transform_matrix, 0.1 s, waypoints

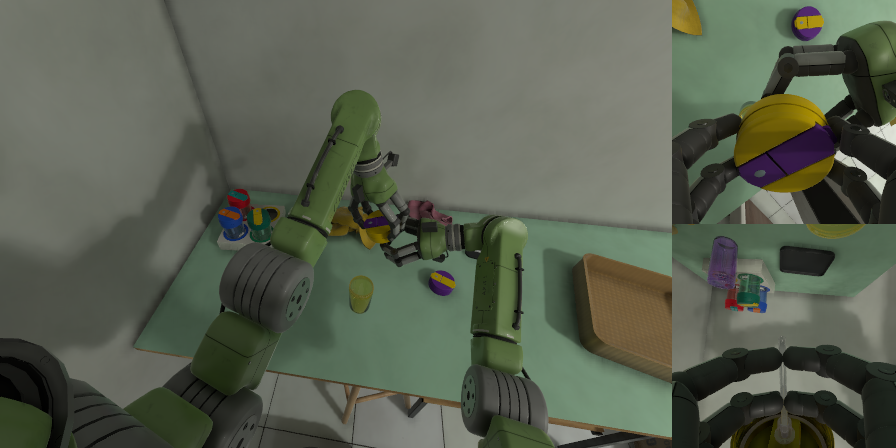R 573 -33 266, 11 93 -36, -99 7 -13, 0, tips 18 -8 130, 18 7 131, -18 7 130, -18 -9 130. L 568 -26 329, -4 -27 -96, -56 -79 25, 63, tips 18 39 146, 18 -40 146, -18 -38 146, -18 39 146. Base. Camera 114 11 804, 68 10 -73, 14 -99 0
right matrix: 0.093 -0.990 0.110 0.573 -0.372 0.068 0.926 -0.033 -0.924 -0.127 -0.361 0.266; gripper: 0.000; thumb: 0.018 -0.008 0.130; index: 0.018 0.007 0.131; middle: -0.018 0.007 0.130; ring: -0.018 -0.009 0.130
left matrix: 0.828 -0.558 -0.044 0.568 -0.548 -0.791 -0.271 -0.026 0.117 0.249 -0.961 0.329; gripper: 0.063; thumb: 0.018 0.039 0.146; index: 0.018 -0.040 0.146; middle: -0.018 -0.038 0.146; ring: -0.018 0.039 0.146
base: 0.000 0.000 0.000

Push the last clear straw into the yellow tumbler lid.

right matrix: 0.099 -0.989 0.110 0.573 -0.361 0.067 0.930 -0.030 -0.927 -0.132 -0.350 0.273; thumb: 0.018 -0.001 0.125; index: 0.018 -0.004 0.123; middle: -0.018 -0.003 0.124; ring: -0.018 0.004 0.123
left matrix: 0.822 -0.567 -0.047 0.567 -0.557 -0.787 -0.266 -0.028 0.114 0.245 -0.963 0.325; gripper: 0.048; thumb: 0.017 0.026 0.144; index: 0.020 -0.018 0.142; middle: -0.015 -0.021 0.143; ring: -0.015 0.019 0.142
